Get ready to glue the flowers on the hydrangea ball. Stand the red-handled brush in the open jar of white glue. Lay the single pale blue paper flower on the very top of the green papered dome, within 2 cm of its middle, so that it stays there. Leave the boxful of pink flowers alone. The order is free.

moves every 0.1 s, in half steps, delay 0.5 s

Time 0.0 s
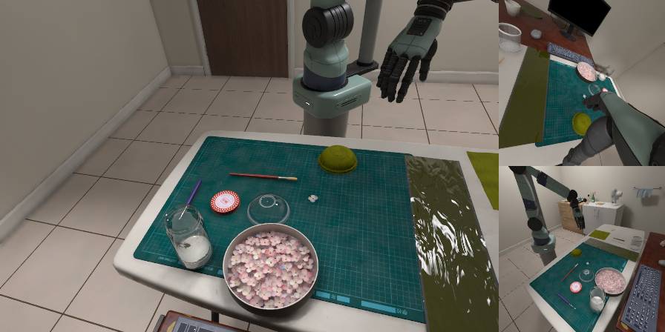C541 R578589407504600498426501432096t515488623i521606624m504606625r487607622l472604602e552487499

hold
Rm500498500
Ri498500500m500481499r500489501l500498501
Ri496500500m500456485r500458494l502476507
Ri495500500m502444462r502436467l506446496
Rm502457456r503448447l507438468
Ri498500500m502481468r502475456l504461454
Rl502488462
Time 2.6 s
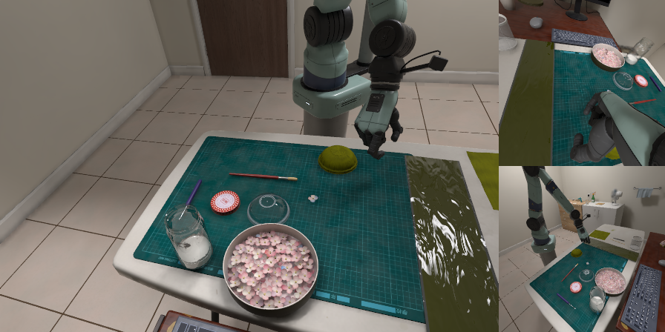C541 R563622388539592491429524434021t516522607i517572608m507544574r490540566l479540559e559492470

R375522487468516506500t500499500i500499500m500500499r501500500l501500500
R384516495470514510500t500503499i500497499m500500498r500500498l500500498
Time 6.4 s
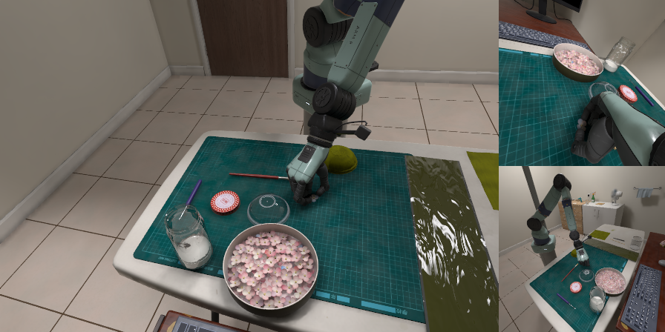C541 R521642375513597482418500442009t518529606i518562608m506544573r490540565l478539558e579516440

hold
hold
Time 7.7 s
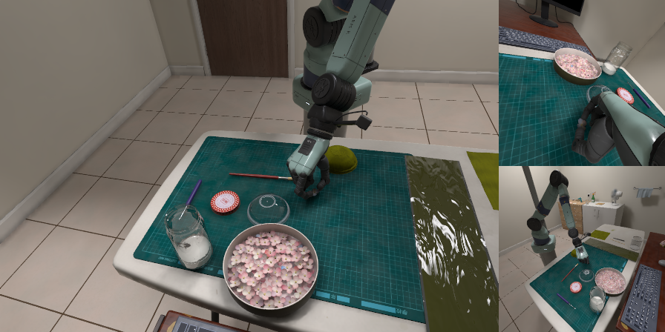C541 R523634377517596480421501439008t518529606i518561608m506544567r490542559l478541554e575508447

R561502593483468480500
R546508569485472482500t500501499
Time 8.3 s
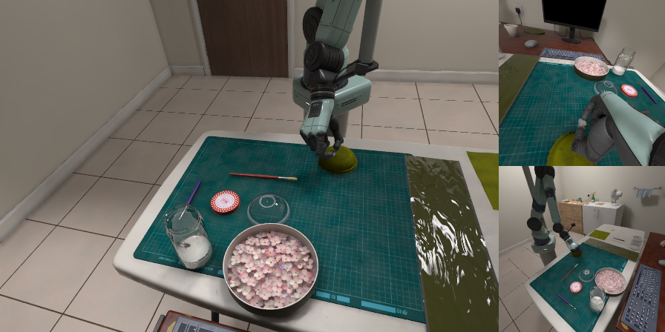C541 R539626400537589473440501420008t518529606i518561608m506544568r490542560l479541555e568496464

Rm500500501r499500501l500500501
Rt500500499
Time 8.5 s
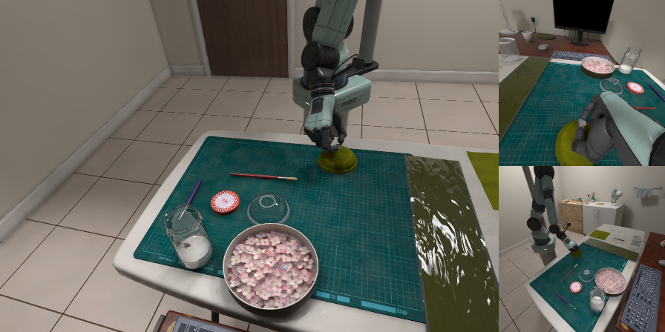C541 R543627405542586473446500416008t518529606i518561608m506544568r490542560l479541555e567497463

hold
R499502498
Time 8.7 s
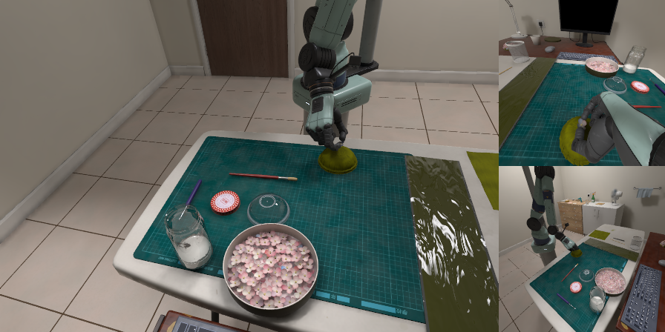C541 R543627406545585473448500415008t518530606i518561608m506544567r490542560l479541554e566497462

R499514496
R496524495
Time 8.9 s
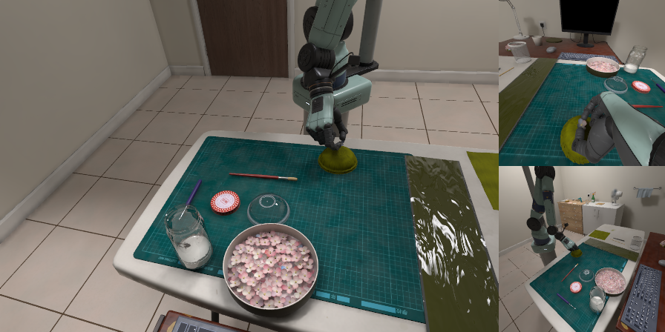C541 R544627407545585472448500414008t518530606i518561608m506544567r490542560l479541554e566497461

R497528497
R497524499i500499499
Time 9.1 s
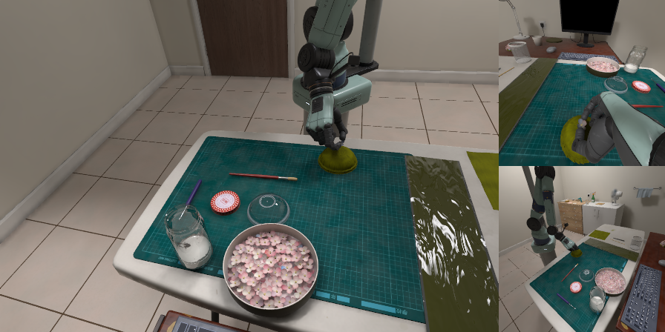C541 R544627407545585472448500414008t518529606i518561608m506543568r490542560l478541555e566497461

R499516498i500499500
Rt500499500i500501500
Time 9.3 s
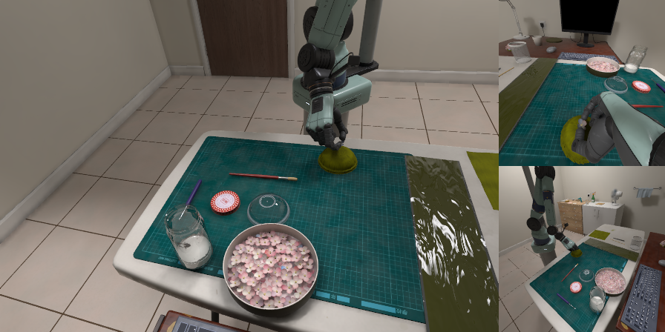C541 R544627406545585473448500414008t518529606i518561608m506544568r490542561l478541555e566498460

Rt500496501i500503500
Rt500495501i500504500
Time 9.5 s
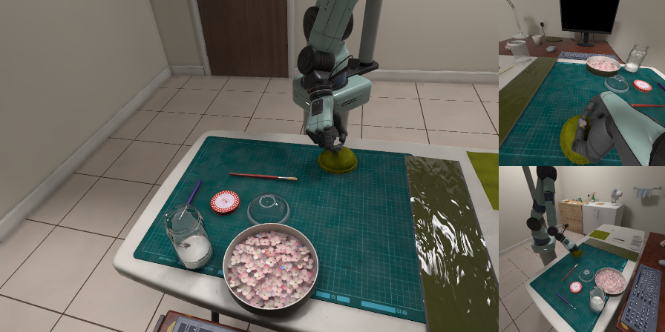C541 R543629406545585473448500414008t518529606i518561608m506544568r490542561l478541555e566499458

Rt499499500i499505500m500500502r500500502l500500501
Ri499504500m500500504r500499503l500500502
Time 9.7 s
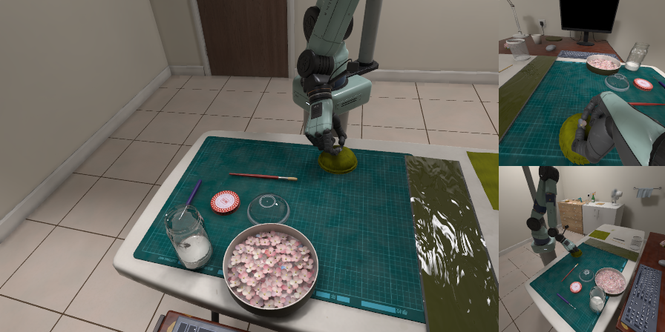C541 R543631406545585473448500414008t518529606i518561608m506544568r490542561l478541555e567501454

Rt500501500m500500505r500498503
Rm500500504r500499503l500500502
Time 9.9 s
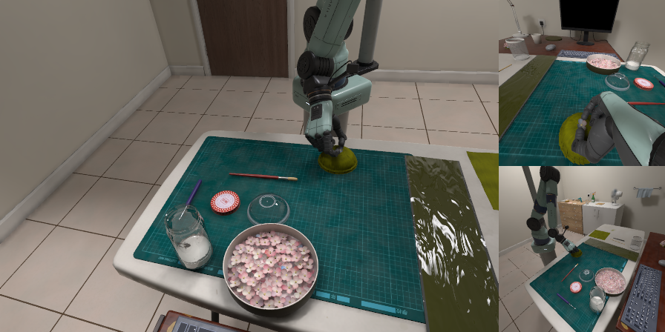C541 R543632406545585472448500414010t518528606i518562608m506544568r490542561l478541555e567502453

hold
Rr500500502
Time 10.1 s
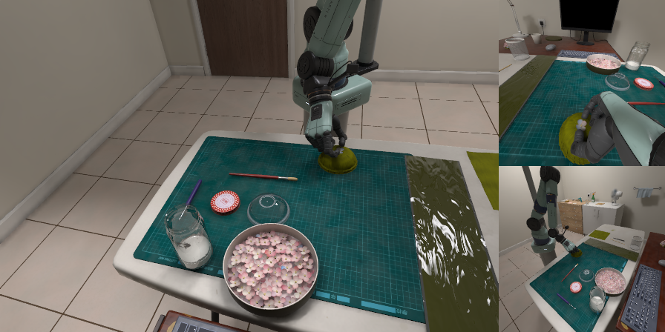C541 R543632406545585472448500414014t518525606i518565608m506544568r490542561l478541555e567502453

Rm500500501
Rl501499501
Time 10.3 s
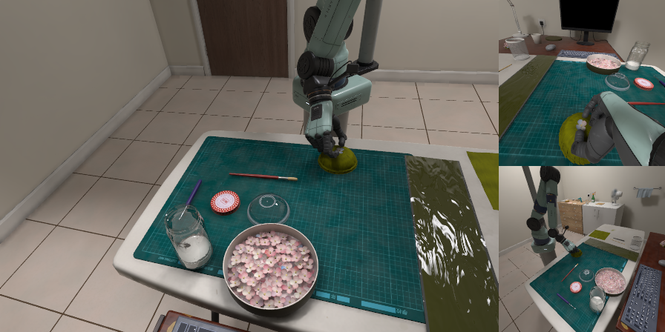C541 R543632406545585472448500414014t517527606i517567608m506543571r490541563l478541556e567502453

hold
hold
R500490500l500499501
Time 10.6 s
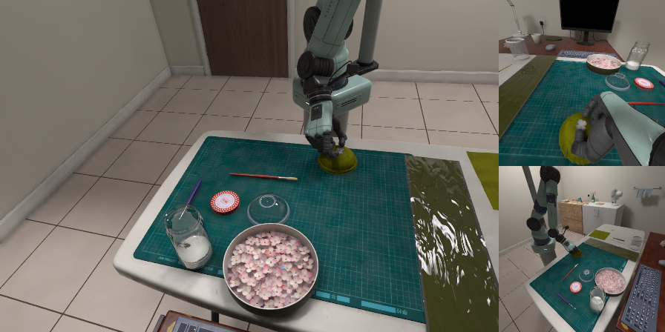C541 R543632406545585473448500414015t517526606i517568608m506543574r490540566l478540559e567502453

R498478501500498500500t500502500i500499500e496480531
R487470498501496504500t500503499i501497499m500500499r500500499
R471468495503492508500t500503500i500497500m500501500r500501500
R438468491504490511500i500498499m500500499l501500500
R410470488504486513500i500499501m500500501r500500501
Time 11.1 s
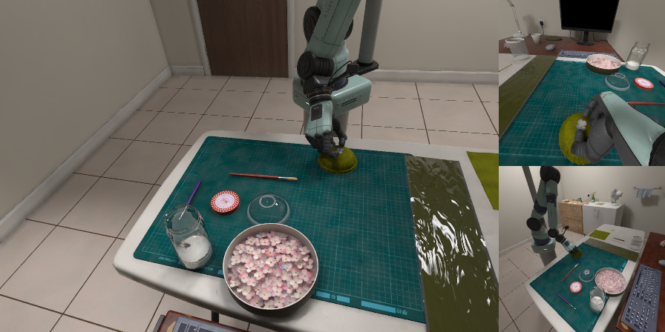C541 R543631406545585473448500414015t517526606i517568608m506543574r490540566l478540559e567502453

R385478486507486515500i500498500m500499500r500500499e450498489
R374488483507484515500t500499500i500500501m500500501r500499500e455512467
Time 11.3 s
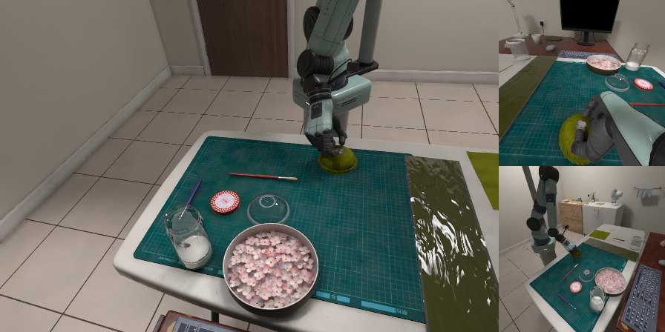C541 R543630406545585473449500414014t518527606i517567608m506543574r490540566l478539559e567501455

R370498483508484516500t500499500e456526445
R370506483506484517500r500500501e454534433
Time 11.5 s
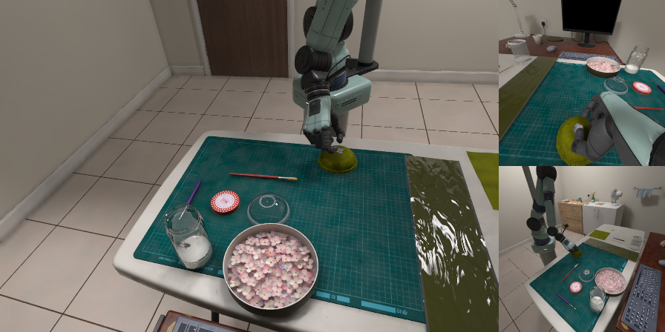C541 R540627405544586475451499413011t518529606i518565607m506544574r490540566l478539559e564498460

R370514483506484517500e450544426
R370520485505484515500e445550424
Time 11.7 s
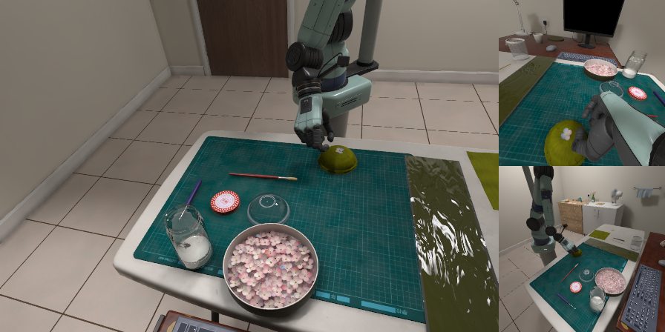C541 R533625405542588477454499411010t517530606i518565608m506543574r490540566l479539559e562497460

R372528484507484515500e440556423
R377534485507484515500e439560426
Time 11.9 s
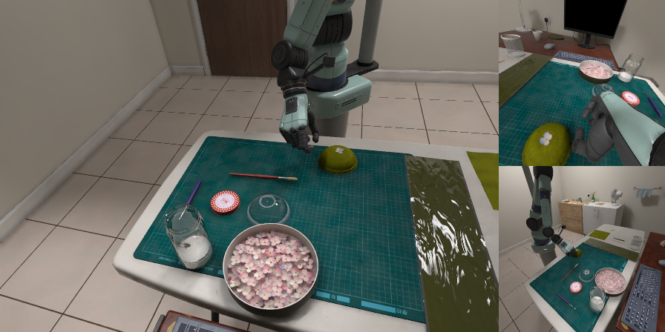C541 R521624403539590481459499409010t517529606i518565608m506543574r490540566l479539559e556498456

R392538486506484517500e442560435
R410538488505484515500e450554445
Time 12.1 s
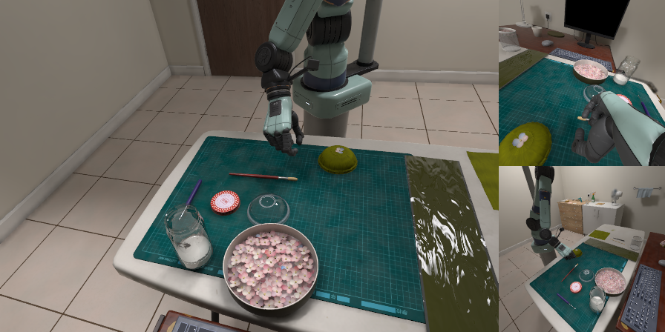C541 R513625402536592484462499408011t517529606i518565608m506543574r490540566l479539559e554500454

R434534491504486513500
R456526494504490511500t500501500
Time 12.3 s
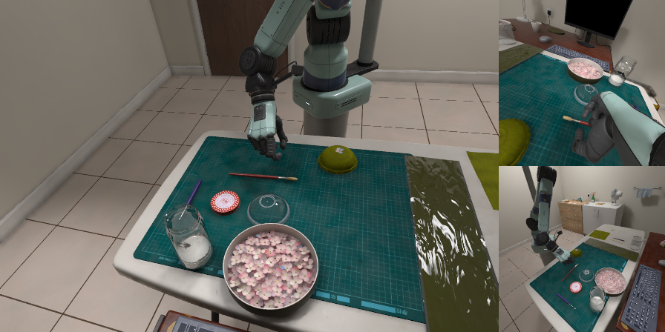C541 R500627401532594488467499406011t517529606i518565608m506543574r490540566l479539559e548506445

R475516496
hold
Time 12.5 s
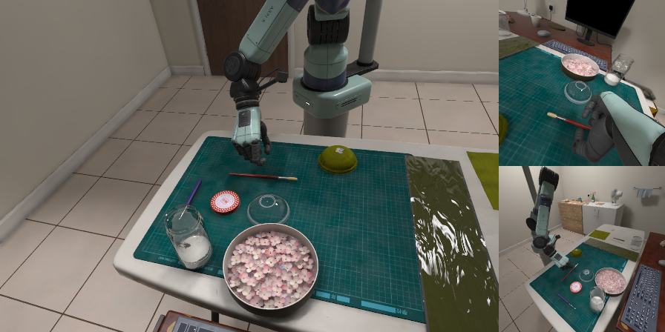C541 R493629400530595490471500404011t517529606i518565608m506543574r490540566l479539559e545508442

hold
hold
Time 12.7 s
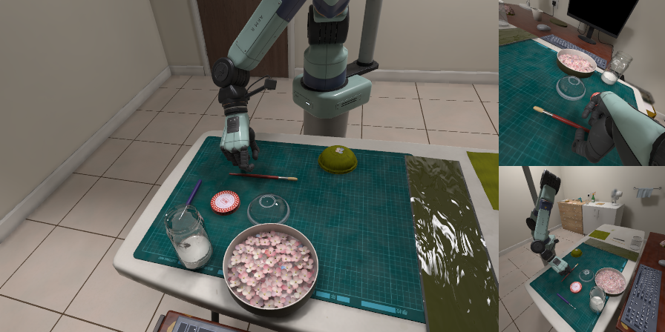C541 R484633399525597494476500403011t517529606i518565608m506543574r490540566l479539559e539515435

hold
R494518500501500504500
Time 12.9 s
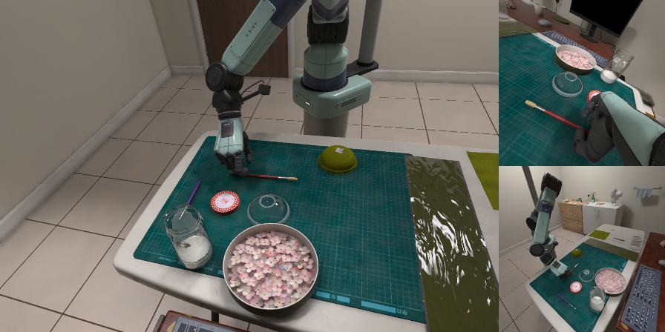C541 R481635399523597495478500402010t517529606i518565608m506543574r490540566l479539559e538517434

R489536499502500506500
R489544499502500506500
